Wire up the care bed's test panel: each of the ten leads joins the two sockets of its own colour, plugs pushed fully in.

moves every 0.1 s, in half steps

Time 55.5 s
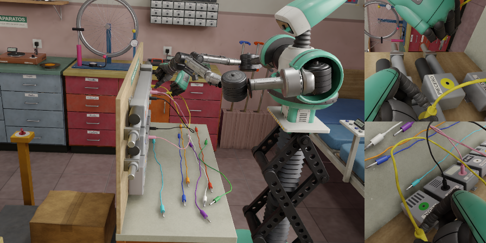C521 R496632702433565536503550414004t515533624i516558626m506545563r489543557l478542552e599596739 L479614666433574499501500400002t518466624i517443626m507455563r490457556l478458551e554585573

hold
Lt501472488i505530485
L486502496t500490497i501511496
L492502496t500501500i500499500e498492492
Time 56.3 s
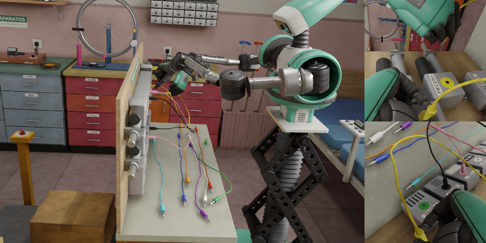C521 R495633702433565536503550414004t515533624i516558626m506545563r489543557l478542552e598596739 L480613666433574499501500400006t518468624i516439627m507455563r490457556l478458551e553583570

R497496480 L553472480500498500500t498508500i499490498r500500503l500500503
R491498466 L559482460500496500500t498505500i499492499m500501507r500502506l500501504
R485500452 L558496436500492500500t498502500m500501504r500501503l501503504
R480498443 L558504422500490498500m500501507r500503504l501502504
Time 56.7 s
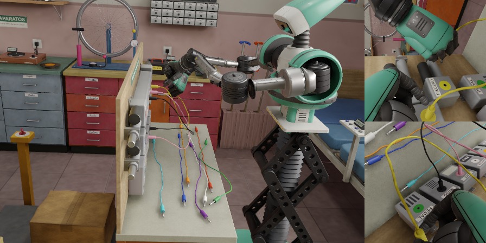C521 R493632696433565535503550414004t515533624i516558626m506545563r489543557l478542552e594599736 L491609658432574497504500400016t516475624i515431625m507456568r490459561l478460555e553583558

R480498439 L559508414500490498500i500501500m500500502r500502503e521528413
R482498443500500502500 L556508418500492498500m500500502r500501503
R487498456 L546506435500494498500m499500502r500500502l500500502
R493500470 L531506457498494500500
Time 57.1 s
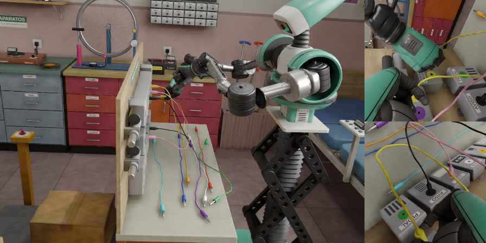C521 R489632684433565536502550414004t515533624i516558626m506545563r489543557l478542552e587604730 L502611642433574494510501400016t516475624i515431625m507457571r490460564l478461558e558588541

R496500486 L517504478498496500500m500500502r500499502
Lm500500502l501500501
hold
R500500500500498500500
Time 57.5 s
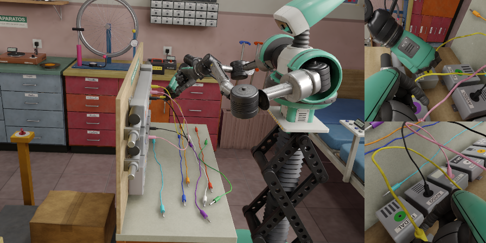C521 R489633683433565536502550414004t515533624i516558626m506545563r489543557l478542552e586604729 L504611639433574492511500401016t516475624i515431625m506457574r490460566l479461560e559588538

hold
hold
hold
R500498504500504500500
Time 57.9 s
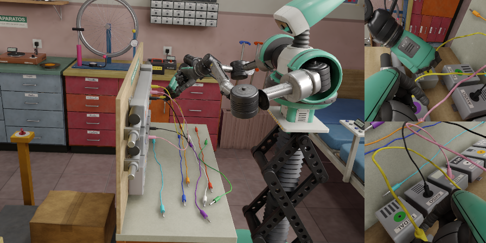C521 R489633682432565535503550414004t515533624i516558626m506545563r489543557l478542552e586604729 L504611639433574492511500401016t516475624i515431625m506457574r490460566l479461560e559588538

R496498506500506500500
R492498506500506502500
R486500502
R484500500
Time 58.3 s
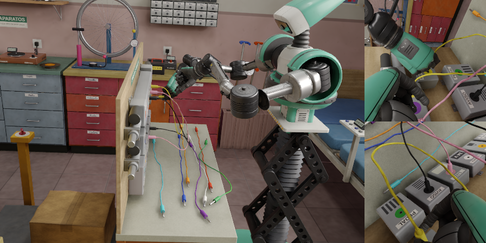C521 R486632683433564537500550413004t515533624i516558626m506545563r489543557l478542552e585604728 L504611639433574492511500401016t516475624i515431625m506457574r490460566l479461560e559588538

R484498498
R486498500
R486498500
R492500500
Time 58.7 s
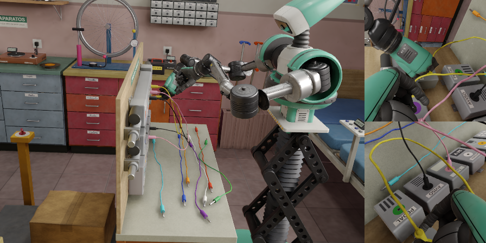C521 R483632683433564537500550413004t515533624i516558626m506545563r489543557l478542552e583605726 L504611639433574492511500401016t516475624i515431625m506457574r490460566l479461560e559588538

hold
hold
R490498498t501510497i502490497m500499501l501499500
R478498497t502516495i503484494
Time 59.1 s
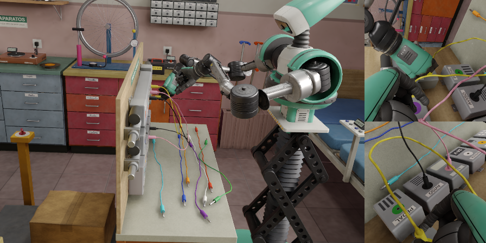C521 R482632683433564537500550413003t515533624i516558626m506545564r489543557l478541552e582605725 L504611639433574492511500401016t516475624i515431625m506457574r490460566l479461560e559588538

R472500497t502519494i503481493
R472500499t502521493i503480492m500501499r500500499l500500499
R472500501t502524491i504476490l500501499
R470500501t502528488i505473487
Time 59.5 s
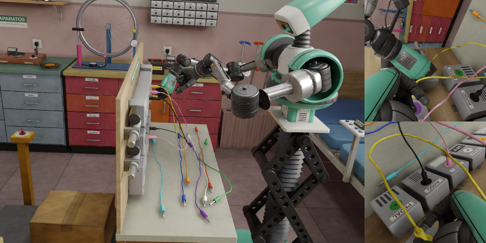C521 R479632683433564536500550413002t516535624i517558626m506545563r490542557l478542551e579605723 L505611639433574492511500401016t516475624i515431625m506457574r490460566l479461560e559588538

R468502499t503531486i506469484r500501499
R466502499t503534484i505466481
Rt504536481i507462478
hold
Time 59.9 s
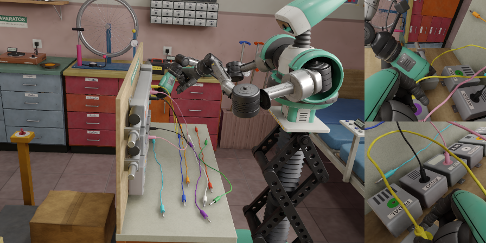C521 R477632683432564535501548412001t516536624i517559626m506545563r490543556l478542551e578605722 L505611640433574492511500401016t516475624i515431625m506457574r490460566l479461560e559588539

hold
hold
R486504498t502527487i505470485
R496504498t500510497i501489497
R500504498t500499500i500501500
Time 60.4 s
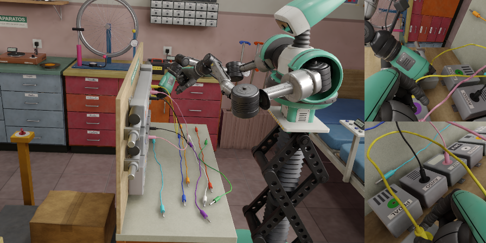C521 R477632683433565535500548412002t516535624i516560626m506545563r490543556l478542551e579605722 L505611639433574492511500401016t516475624i515431625m506457574r490460566l479461560e559588538

R506502496i500501500 L498500498
R522492491t501498500i500501500 L514494498
R542480485t501498500i500501500 L530488499
R563474484502504500500t500495500i499505499m500500502r500499501l500499501 L538488493502496500500
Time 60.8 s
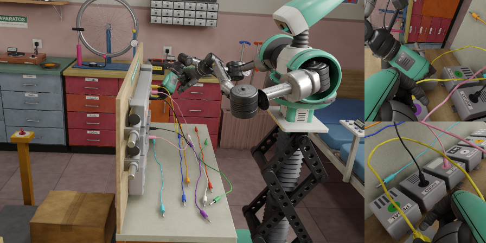C521 R482630682433564537500549413006t517533624i516562626m506545563r490543556l478542551e581605724 L508610639433574492511500401016t516475624i515431625m506457574r490460566l479461560e559588538

R574478494498510502500t499492500i499507499m500501504r500500504l500499502 L540496485502490500500
R588492507494520504500m500499505r500499505l501498505 L539514473500482500500
R596504517490528506500m500498507r500497505l501499503 L535530461500474500500
R595514523488532508500r500498504l501498504 L529540453500468500500
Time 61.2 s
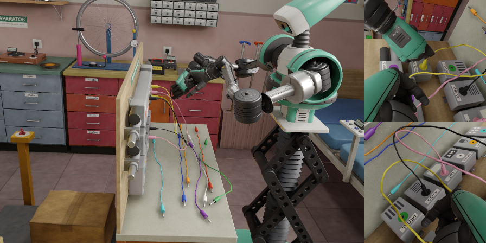C521 R501629684437564543485544412016t516526624i515568625m506544570r490541562l478540555e593602734 L516614632435574483526501403016t516475624i515431625m506457574r490460566l479461560e561591534

R585518523488534508500m500499504r500498503l501498503 L526546449500466500500
R567524524490534508500m500500502r500500502 L520548447498464500500
R547530525490536508500m500500502r500500502l500500502 L514550446498464500500e512520488
R531534529490536508500r500500502 L506552446498464500500
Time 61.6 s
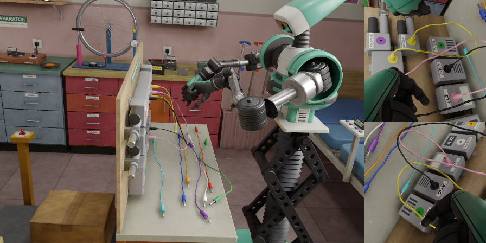C521 R514634689444564553460536415016t515525624i515569625m506543573r490540565l479538558e607594742 L520624621441574467549501413016t516475624i515431625m506457574r490460566l479461560e565596531

R521538529490536508500 L502554446500466500500
R513538530490536508500r500500501l500501501 L500554446500466500500
R509542530492536508500 L498556446498464500500
R505542530492536508500 L496556446498464500500
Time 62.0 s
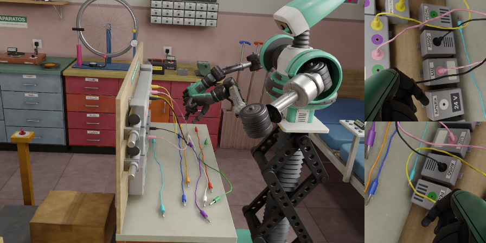C521 R517643696455565561438527426016t515525624i515569625m506543573r490540566l478539560e612594743 L519635609452574454570501428016t516475624i515431625m506457574r490460566l479461560e568601529

R503544532492536508500 L496556446498464500500
R501542532492536510500 L496554446498464500500
R501542532492536510500 L494554446500464502500
R501542530492534508500 L494556446500466502500e514516498
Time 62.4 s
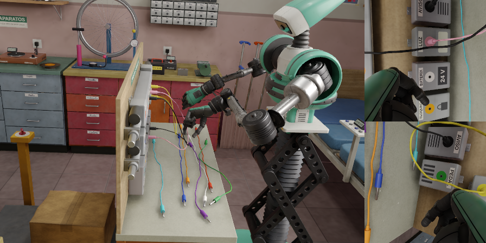C521 R518652703467567567420518443016t515525624i515569625m506543573r490540566l478539560e614601741 L519647597465574443586501448016t516475624i515431625m506457574r490460566l479461560e572607528

R501544532492534508500 L496558446498466500500
R501548532492536508500 L496558448498464500500
R497550532492536508500 L497562452500464500500
R495554534492536508500 L497566454500464500500
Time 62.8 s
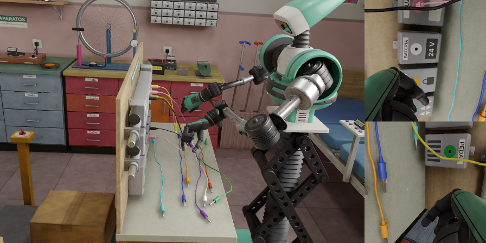C521 R518662710481570569407510465016t515525624i515569625m506543573r490540566l478539560e617610736 L518660586481574435596500472016t516475624i515431625m506457574r490460566l479461560e575611529

R491558536492534510500 L497570458500464500500
R487564536492534508500 L499576466500464500500e505528526
R483566536492532508500 L501578472500466500500
R483556530494526506500 L501566480498474500500
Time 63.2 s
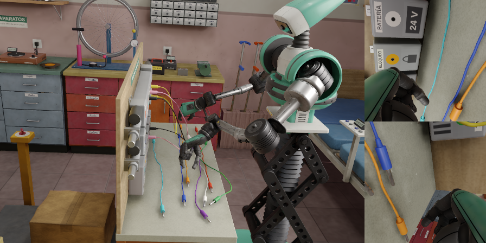C521 R516675718494573568401503488016t515525624i515569625m506543573r490540566l478539560e616620728 L519675579498574432600500497016t516475624i515431625m506457574r490460566l479461560e577617534

R487540522496518504500 L500544486500482500500
R494520510498510502500 L500522494500490500500
L500508498
hold
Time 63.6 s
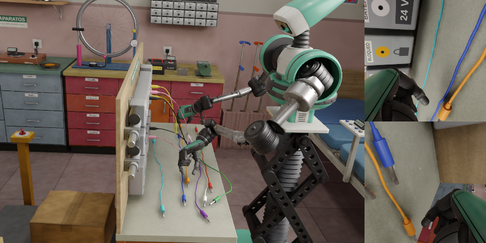C521 R515679719498574567400502494016t515525624i515569625m506543573r490540566l478539560e615624725 L519680578502573432600500503016t516475624i515431625m506457574r490460566l479461560e577620537

hold
hold
hold
R488516500502504502500 L498516500500498500500
R476532497504506504500t500501501i500498500 L496532500500496500500t500498500i500502500
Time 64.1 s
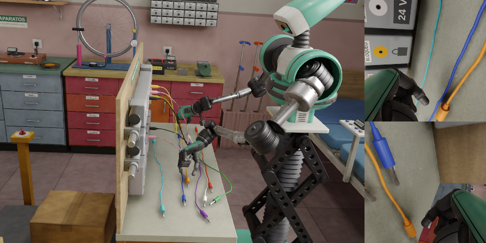C521 R513681719498574568400501496016t515525624i515569625m506543573r490540566l478539560e614625724 L519682578503573432600500504015t516475624i515431625m506457574r490460566l479461560e578620537

R478538495502504504500t500503501i500495500 L496538500t500496500i500504500
R490530498500502502500t500504500 L496532500i500504500
R498518500t500506500i500495500 L500518500500500502500t499496500i500505500
Rt499505500i500495500 L502506500t499496500i500505500
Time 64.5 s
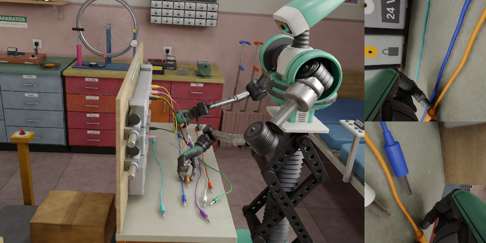C521 R511686719498573568400500497009t515530625i515564626m506543574r490540566l478539560e612628719 L518687578503573432600501505009t515470624i515435626m506457574r490460566l479461560e578622540

R502502500t500505500i500495500 Li501505500
Rt500505500i500494500 Lt500497500i501507500
Rt501505500i501493500 L502504500500500498500t500496500i501508499
R502500502t500505500i501492500 L502502498i501507499
